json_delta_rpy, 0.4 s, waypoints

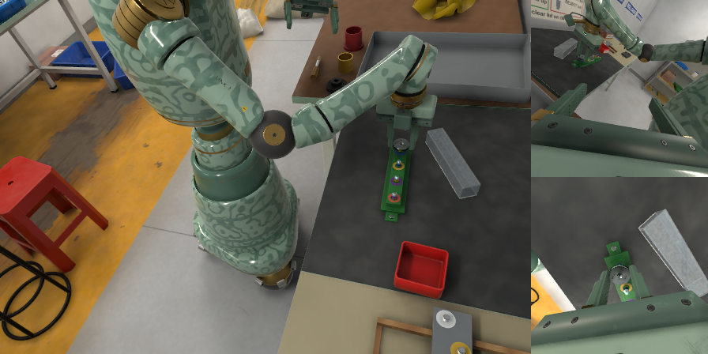R 529 -243 49, 0 0 -100, 96 -28 0, 35. L 334 48 199, 7 -96 -28, -94 -15 31, 110. Base. Camera 398 -884 682, -20 64 -74, 98 10 -18

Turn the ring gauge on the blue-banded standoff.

{"right": {"position": {"x": 0.1, "y": -2.1, "z": 0.7}, "rotation": {"roll": -0.3, "pitch": 0.5, "yaw": 51.7}, "grip": 0.22}, "left": {"position": {"x": -0.1, "y": -0.2, "z": 0.1}}, "base": {"forward": 0.0, "left": -0.1, "turn_left": 0.0}}
